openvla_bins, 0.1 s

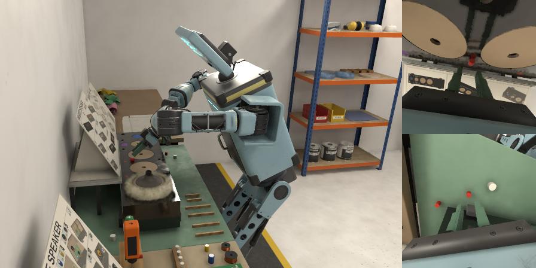R -197 47 2071, -12 96 24, 69 26 -68, 27. L -300 82 1686, -72 67 14, 14 34 -93, 30. Base. Camera 835, 3 -94 -34

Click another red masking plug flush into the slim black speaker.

128 128 128 128 128 128 63 127 130 128 128 128 128 69 128 128 128
